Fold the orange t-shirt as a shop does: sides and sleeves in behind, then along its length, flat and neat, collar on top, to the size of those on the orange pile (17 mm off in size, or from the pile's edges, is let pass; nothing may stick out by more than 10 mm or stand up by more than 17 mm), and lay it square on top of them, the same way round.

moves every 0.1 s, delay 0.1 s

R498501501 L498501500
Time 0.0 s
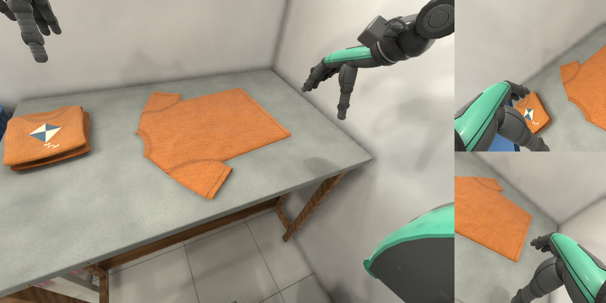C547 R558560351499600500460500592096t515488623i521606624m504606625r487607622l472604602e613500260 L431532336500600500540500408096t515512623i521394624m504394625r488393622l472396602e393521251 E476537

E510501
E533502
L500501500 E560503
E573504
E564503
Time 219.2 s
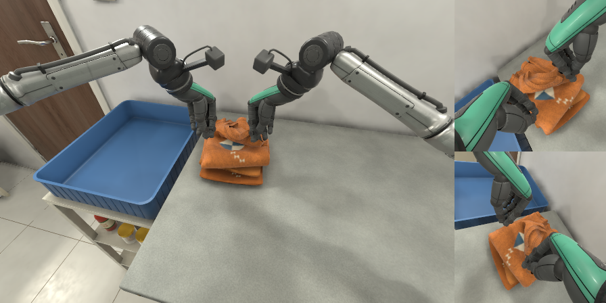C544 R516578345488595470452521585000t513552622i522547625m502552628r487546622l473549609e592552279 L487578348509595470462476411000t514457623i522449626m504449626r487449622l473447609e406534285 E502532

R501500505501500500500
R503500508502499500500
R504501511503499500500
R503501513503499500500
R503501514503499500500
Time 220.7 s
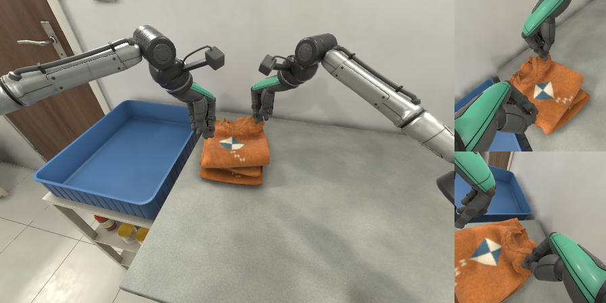C544 R520581370493599491447504585000t513552622i522547625m502552628r487546622l473549609e584551284 L487578348509595470462476411000t514457623i522448626m504449626r487449622l473447609e406534285 E502532

R501507512504499499500
R501508511503499499500
R501509509503500500500
R501511507
R501510506
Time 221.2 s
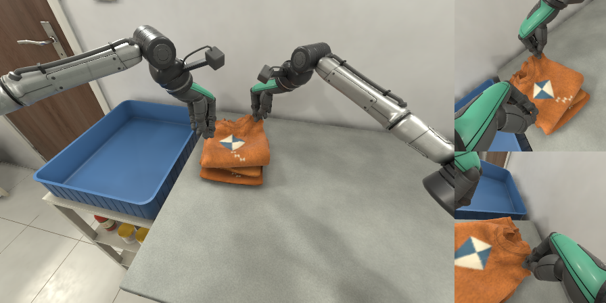C544 R521586377494600496446500584000t513552622i522547625m502552628r487546622l473549609e580552285 L487578348509595470462476411000t514457623i523449626m504449626r487449622l473447609e406534285 E502532

R500508504
R500504501
R500501499
R500500498501500500500
hold
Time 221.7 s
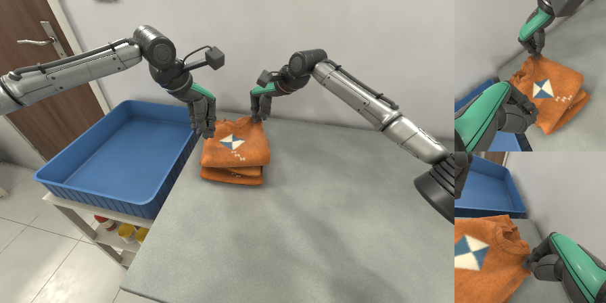C544 R521588379494600496446500584000t513552622i522547625m502552628r487546622l473549609e579552285 L487578348509595470462476411000t514457623i523449626m504449626r487449622l473447609e406534285 E502532

hold
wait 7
L499499499502501501500t500501500i500498500m500497500r500496501l499496501
L498499500505503501500t500517502i501485502m499487501r500487501l497487502
L498498500507504500500t500531501i501470501m499470500r499470501l499472501
L497499500507505500500t500533500i500469500m500469500r500475500l500472499e500500500
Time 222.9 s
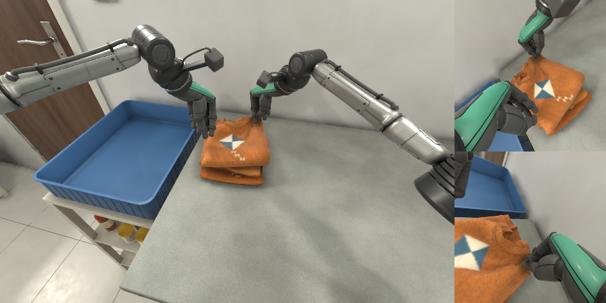C544 R521588379494600496446500584000t513552622i522547625m502552628r487546622l473549609e579552285 L486578349507597476459481411021t514471625i523435628m504436627r487435623l470433612e405534284 E502532

L497499501508506500500t501521499i498479498r501484499
L497498502509507500500r501490499l502490498
L496498502510507499500i498498499
L496499502511507499500m500499499
L496500503511507498500
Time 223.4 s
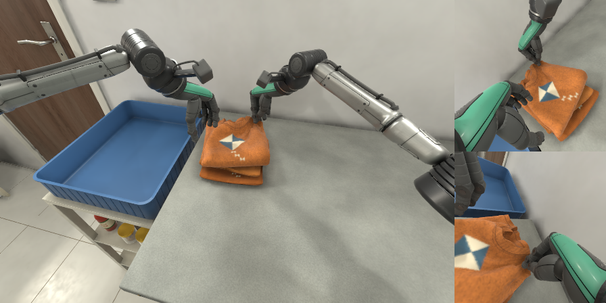C544 R521588379494600496446500584000t513552622i522547625m502552628r487546622l473549609e579552285 L484577351506599492448496414063t515492624i521414626m504415626r488415622l473412609e400534281 E502532

L496500503511508498500
L495499504511508497500
L495500504511508496500
L496501504511509496500
L495501505511509495500
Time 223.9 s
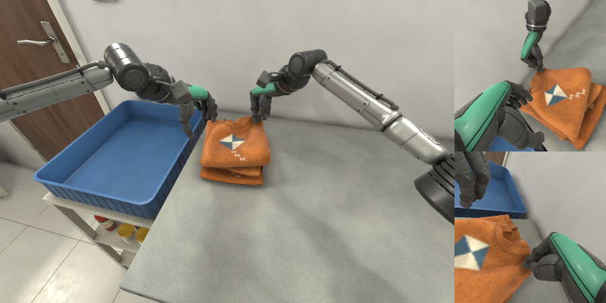C544 R521588379494600496446500584000t513552622i522547625m502552628r487546622l473549609e579552285 L482576355512599511436516425063t515492624i521415626m504414625r488414622l473412609e394538276 E502532

L495501505510509494500
L496502505510509494500
L496503505509509493500
L496504505509509492500
L496505506508509492500
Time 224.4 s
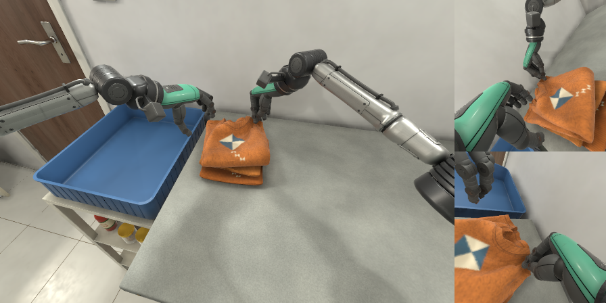C544 R521588379494600496446500584000t513552622i522547625m502552628r487546622l473549609e579552285 L481577359527593525428537441063t515492624i521415626m504414625r488414622l473412609e390543271 E502532

L496506506507509492500
L496506506507508491500
L497507506506508491500
L497508506505508491500
L498507506505508491500
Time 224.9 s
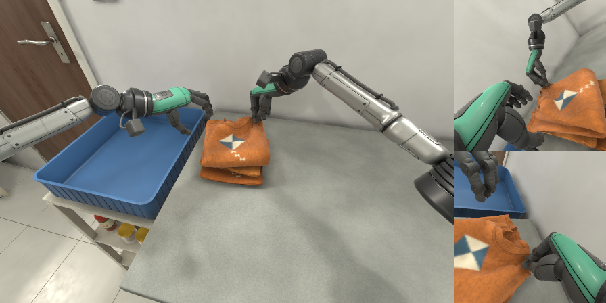C544 R521588379494600496446500584000t513552622i522547625m502552628r487546622l473549609e579552285 L479580363546584529427554458063t515492624i521415626m504414625r488414622l473412609e392554269 E502532

L498507505505507491500
L498507504504507491500e520522508
L498507504503506493500
L499506503503506494500
L499506502502505494500
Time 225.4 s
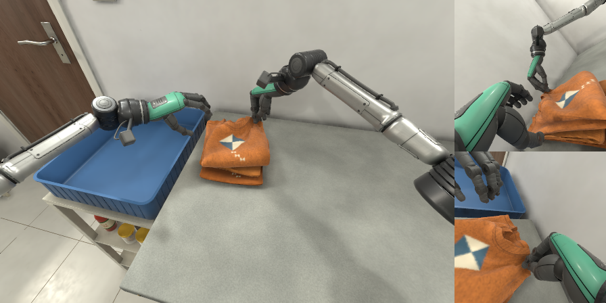C544 R521588379494600496446500584000t513552622i522547625m502552628r487546622l473549609e579552285 L479583367561574528432567471063t515492624i521415626m504414625r488414622l473412609e398564271 E502532

L499504502501504495500
L500502500501502497500
hold
hold
hold
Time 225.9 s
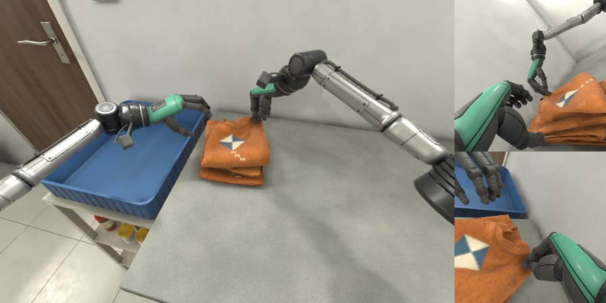C544 R521588379494600496446500584000t513552622i522547625m502552628r487546622l473549609e579552285 L479584368566570526435571474063t515492624i521415626m504414625r488414622l473412609e401567271 E502532

L499500499
hold
L500500499t500494500i500504499m500505500r500505500l500506500
L501501501501501500500i500510499m500511500r500510500l500511500
L502502502501502501500t500494500i500505500r500505500l500504500
L503503503501502501500t500496500i500505500m500505500r500505499l500504500
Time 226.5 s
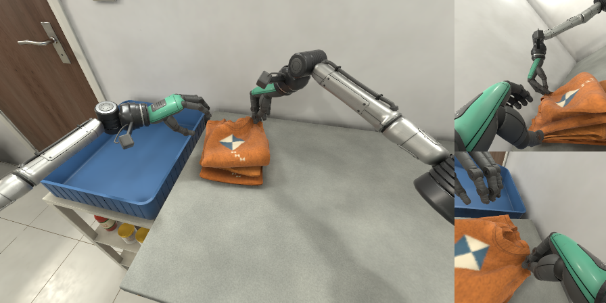C544 R521588379494600496446500584000t513552622i522547625m502552628r487546622l473549609e579552285 L479584369566570526434571475051t515487624i521421625m504421625r488421622l473420609e402567273 E502532

L503504505501502500500t500496500i500503500m500502500
L503504506501502500500t500496500i500503500
L504504505501503501500t500496500i500502500m500502500r500501500
L505504505501503501500t501485498i500507499m500504499
L506505504501503500500t500498500i500501500m500501500
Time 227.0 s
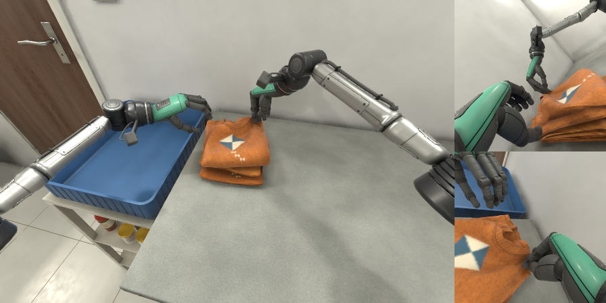C544 R521588379494600496446500584000t513552622i522547625m502552628r487546622l473549609e579552285 L481586372567571524432571479041t515481624i521425625m504426625r488424621l473422609e408567277 E502532

L506504504502502500500t500503500i500499500m500498500
L507504503501502500500
L508504502501502501500
L508504501501502501500
L508503500
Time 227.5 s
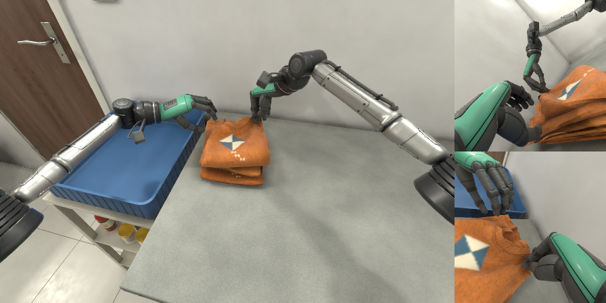C544 R521588379494600496446500584000t513552622i522547625m502552628r487546622l473549609e579552285 L485588375567571522431571484041t515481624i521425625m504425625r488424621l473422609e415567281 E502532

L508502499500501500500
L506502498501501500500
L504501498
L502500497
L500499497500500500500
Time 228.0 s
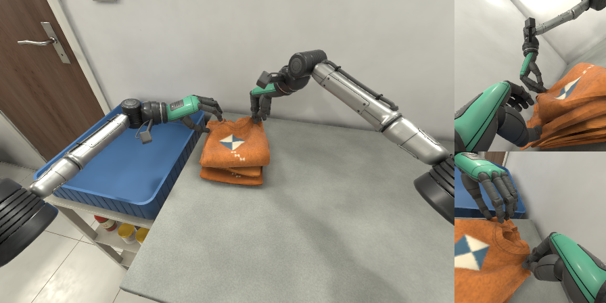C544 R521588379494600496446500584000t513552622i522547624m502552628r487546622l473549609e579552285 L488590376568570521431571486042t515482624i521425625m504425625r488424621l473422609e418566283 E502532

hold
hold
L500501497
L500503496
L501504496
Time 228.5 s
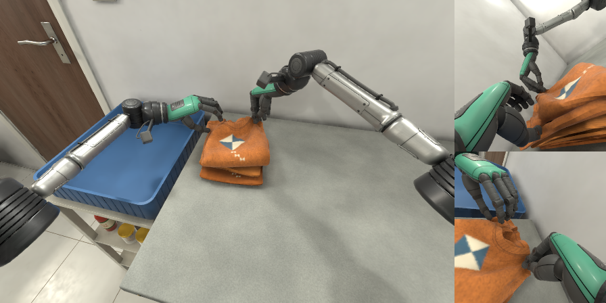C544 R521588379494600496446500584000t513552622i522547624m502552628r487546622l473549609e579552285 L488590376568570521431571486042t515482624i521425625m504425625r488424621l473422609e419567283 E502532

L502504497
L504503497t500500501
L505502497
L506501497
L507500498
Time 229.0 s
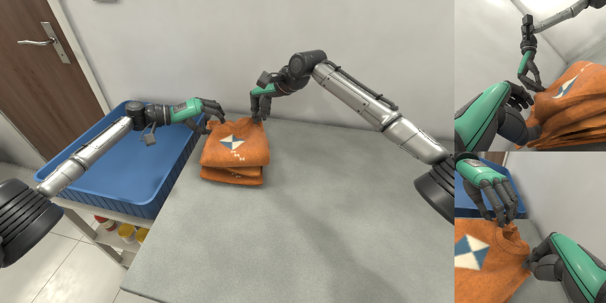C544 R521588379494600496446500584000t513552622i522547624m502552628r487546622l473549609e579552285 L490592377568570521431571486041t515481625i521425625m504425625r488424621l473422609e420567283 E502532

L506500498
L505499498
L504499497
L504499497
hold
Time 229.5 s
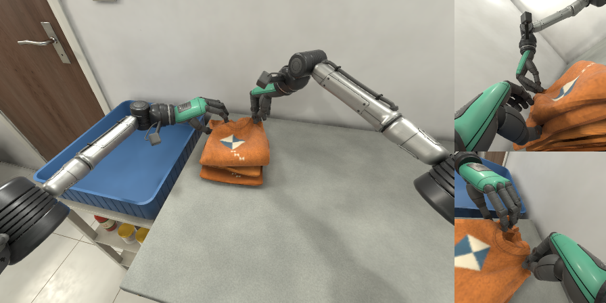C544 R521588379494600496446500584000t513552622i522547624m502552628r487546622l473549609e579552285 L493592377568570521431571486042t515482625i521425625m504425625r488424621l473422609e422567284 E502532

Lt500500499
hold
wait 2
L499501496t500496500i500503500m500504500r500504500l500504500
L498501496
L497502496i500504500m500504500r500505500l500504500
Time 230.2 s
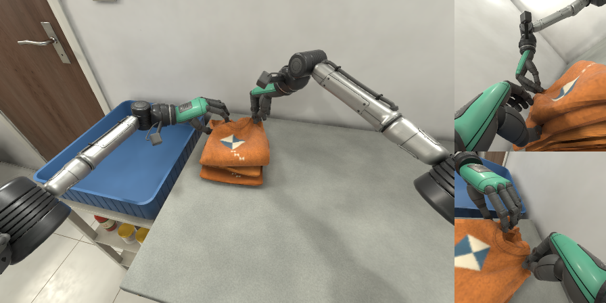C544 R521588379494600496446500584000t513552622i522547624m502552628r487546622l473549609e579552285 L493592377568570521431571486038t515480624i521427625m504426625r488426621l473424609e422567284 E502532

L497502496t500497500i500503500m500504500r500504500l500504500
L496502496t500497500i500503500m500504500r500504500l500504500
L496501496t500497500i500503500
L495500496t500501500i500499500m500499500r500503500l500503500
L495500497t501484496i500507498m500504499r500504500l500504500
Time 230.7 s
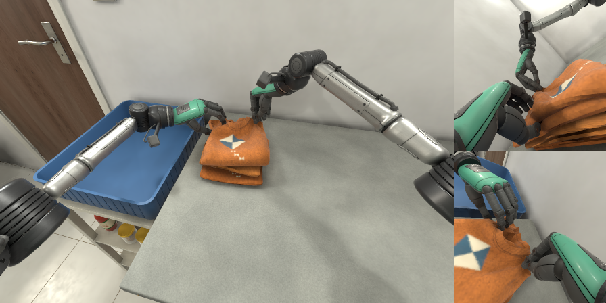C544 R521588379494600496446500584000t513552622i522547624m502552628r487546622l473549609e579552285 L491593377568570521431571486029t515475624i521432625m504432625r488432621l473430609e421568283 E502532

L495500497t503469489i500516496m500508498l500504500
L495499496t504463484i500520494m500511497
L494499496t503478490i500513496m500509497r500503500l500504500
L494499496t501492497i499509497m500505499r500505500l500505500
L494499496t500499501i499506499m500502501r500505500l500505500
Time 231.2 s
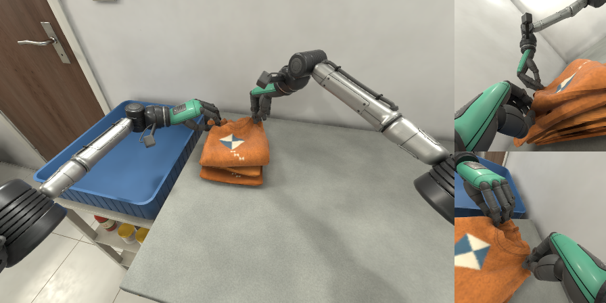C544 R521588379494600496446500584000t513552622i522547624m502552628r487546622l473549609e579552285 L488593377568570521431571486000t516453618i521440623m504441623r488437621l473435609e421568283 E502532

L495499496t500504503i499504500m500501501r500504500l500504500
L496498496t500506504i500503500m500500501r500503500l500503500
L497498496t500506503i500502500r500503500l500503500
Lt500505502r500503500l500503500
Lt500504502i500500501
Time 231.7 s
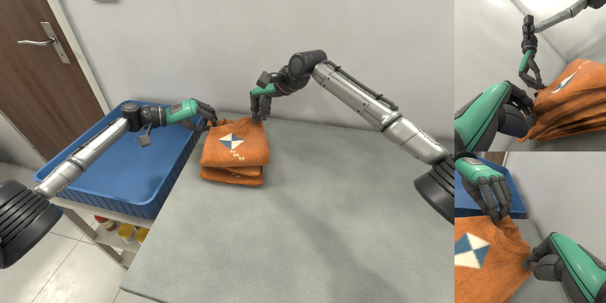C544 R521588379494600496446500584000t513552622i522547624m502552628r487546622l473549609e579552285 L486593377568570521431571486003t516459622i521442624m504441624r488443621l472441609e420567283 E502532

Lt500504502i500499501r500502500
hold
Lm500501501r500502500l500501500
hold
Lt500497499i500502499m500502500l500502500
Lt500496499i500503500m500502500r500501500
hold
Li500502500m500501500
Lt500498499i500502499m500502499r500501500l500501500
hold
Lr500501500
hold
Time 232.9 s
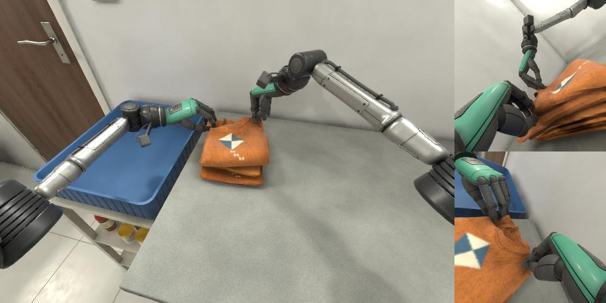C544 R521588379494600496446500584000t513552622i522547624m502552628r487546622l473549609e579552285 L486593377568570521431571486001t516460623i521444625m504445624r488448621l472446609e420567283 E502532

L499499497500499500500t500499500e509493507
L499497497500497500500
L499495498500495500500
L500495499500495500500
L499496500501494500500
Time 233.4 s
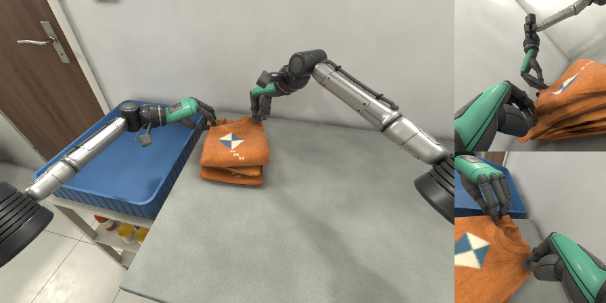C544 R521588379494600496446500584000t513552622i522547624m502552628r487546622l473549609e579552285 L486591377566571525432571482001t516460623i521444624m504445624r488448621l472446609e416567281 E502532

L499497500500492500500
L499499500500492500500
L499500500500492500500
L499499500500492499500
L498500500500492499500
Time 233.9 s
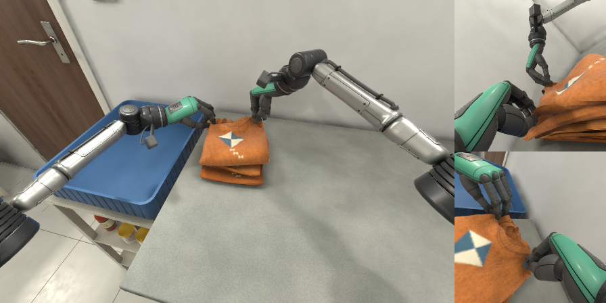C544 R521588379494600496446500584000t513552622i522547624m502552628r487546622l473549609e579552285 L485591379563570534435571472001t516460623i521444624m504445624r488448621l472446609e411569277 E502532

L498501500499492500500
L498501500499493500500
L498501499500494499500
L499501499500495499500
L499500499500497500500
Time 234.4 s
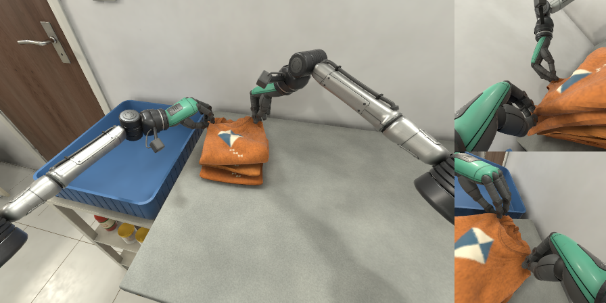C544 R521588379494600496446500584000t513552622i522547624m502552628r487546622l473549609e579552285 L485591380559570540440571464001t516460623i521444624m504445624r488448621l472446609e408571275 E502532

L499500499
hold
hold
hold
hold
hold
L499500498
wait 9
R500501497 L500500497
R500502497
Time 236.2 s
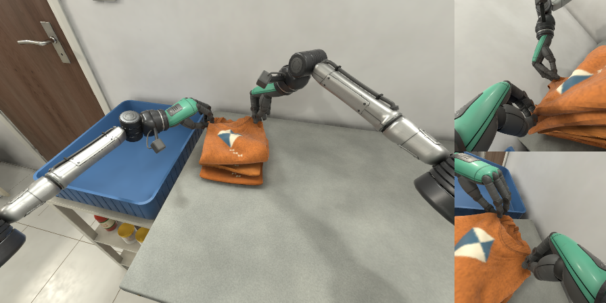C544 R521588379494600496446500584000t513552622i522547624m502552628r487546622l473549609e579552285 L484591380559570540440571463001t516460623i521444624m504445624r488448621l472446609e408571274 E502532

R500503497 L499501496
R500504496 L500502496
R500505496 L500502495
R500505496 L500502495
R499505496 L499502496
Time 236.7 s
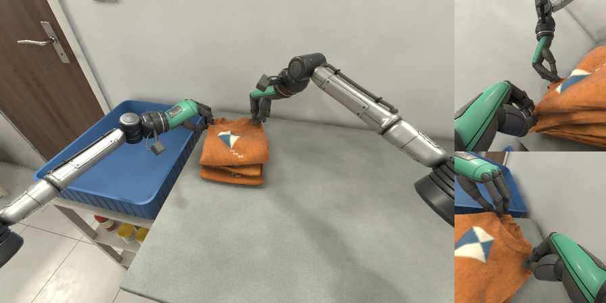C544 R521590378494600496446500584000t513552622i522547624m502552628r487546622l473549609e579554285 L484593378559570540440571463000t516460623i521444624m504445624r488448621l472446609e407572273 E502532

R499504496 L500502496
R500503497 L500501496
R500503497
L500500497
hold
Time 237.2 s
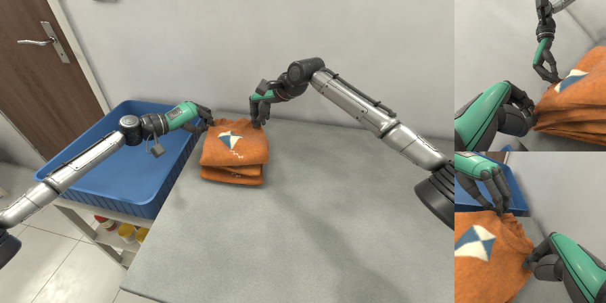C544 R521592378494600496446500584000t513552622i522547624m502552628r487546622l473549609e580555284 L484593377559570540440571463000t516460623i521444624m504445624r488448621l472446609e407572273 E502532

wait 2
Rt508534477m504483490r500501500 L500499499i500501500
Rt506522486i498487493m503490493r500506500l499505501 L501497500t500503501i500497501m500496501r500496501l499496500
Rt503496499i500507501m502505498r500511500l498513501 L501496499t499511501i500491501m500490501r500487501l500491500
Rt502476503i500517501m501513499r499518500l500519500 L500496499t499515501i500487500m500486501r500483500l500487500
Rt502472504i501518501m501514499r501513500 L499497498t500513501i500489500r500488499
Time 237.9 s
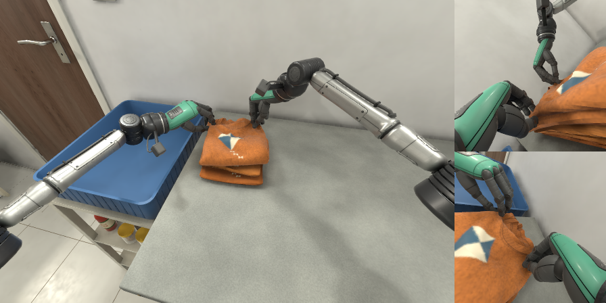C544 R521592378494600496446500584000t512550620i521550624m502558627r487557622l471561610e580555284 L485592378559570540440571463018t515469624i521436625m504436625r488437622l472438609e407571273 E502532

Rt504469504i500517501m502512498r501510500 L499497498m500494500r500492499l500491500
Rt501487501m501505499r501505500l500504500 L500497498r500497500l500494500
Rt500498500 L500496499t500501500
Rt499503500m500499500l500501500 L499497499
L498497498
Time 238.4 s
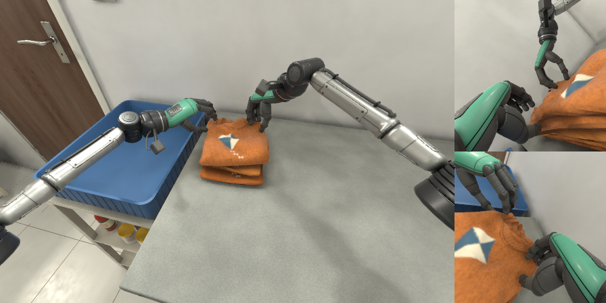C544 R521592378494600496446500584028t515525624i521567625m504568625r488568622l472570609e580555284 L485591378559570540440571463031t515476624i521430625m504430625r488430622l472428609e406571274 E502532

Rm500499500 L498497498
Rt500504499r500496500l500496500
Rt501509498i500497499m500498499r500495500l500495500 L499499498
Rt501513497i499495499m500497499
Rt501509498
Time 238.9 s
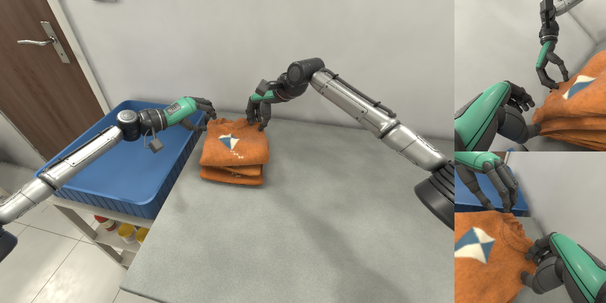C544 R521592378494600496446500584017t516533623i521564624m504566624r488563622l472565609e580555284 L484590378559570540440571463031t515476624i521430625m504430625r488430622l472428609e406570273 E502532

Rr500499500l500499500
Rt500499501r500498500l500498500
Rt499496502i500501501m500500501
Rr500498500l500498500
Rm500499501r500498500
Ri501499500m500498500r500498500l500498500
Rr500498500
Rt500499500l500498500
hold
Rm500512500r500510500l501514500
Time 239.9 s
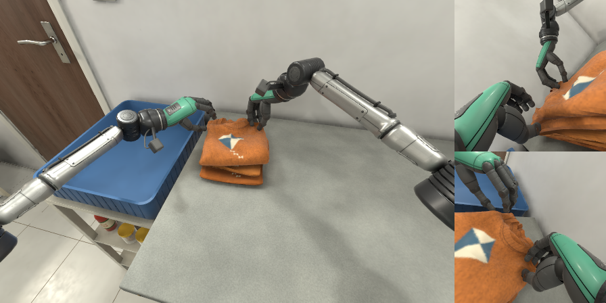C544 R521592378494600496446500584015t515533623i521562625m504563625r488559622l472560609e580555284 L484590378559570540440571463031t515476624i521430625m504430625r488430622l472428609e406570273 E502532

Rr501511500l500517501
Rm500513500r501512500l502515500
Rm500513500r500513500l502509500
Rr499514500l501506500
Rr499513500l500505500
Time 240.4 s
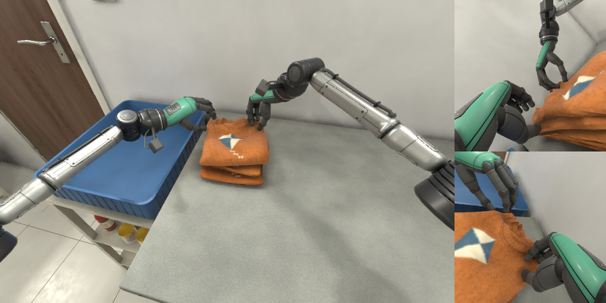C544 R521592378494600496446500584025t515533623i521562625m504583625r488578622l474581610e580555284 L484590378559570540440571463031t515476624i521430625m504430625r488430622l472428609e406570273 E502532

Rl499505500
Rm500501500l499505500
Rl499505499
hold
hold
R500498498 L498499496
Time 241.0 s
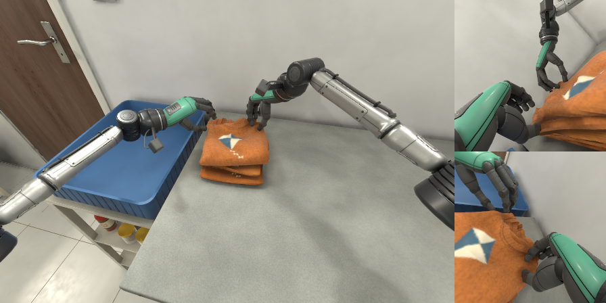C544 R521592378494600496446500584026t515533623i521562625m504585625r488586622l472588609e580555284 L484590378559570540440571463031t515476624i521430625m504430625r488430622l472428609e406570273 E502532

R500496498 L496498495e504496505
R500493498 L495497493e502496504
R500492498 L494496492e502499502
R501492498 L493497491500501500500
R501492498 L493496491
